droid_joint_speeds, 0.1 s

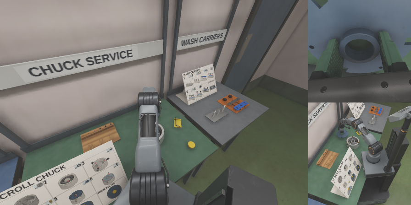R joints 58 62 62 -1 56 -55, 372 -503 62, -1 0 -100, 5 100 0, 55. Torso joints 578. Base. Head -59 41. Camera -16 93 765, 39 -65 -65, -86 -51 0

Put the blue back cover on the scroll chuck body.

[0.02, -0.80, 0.89, -0.01, -0.09, 0.54, 0.52, 0.000, 0.000, 0.000, 0.00, 0.00, 0.00]
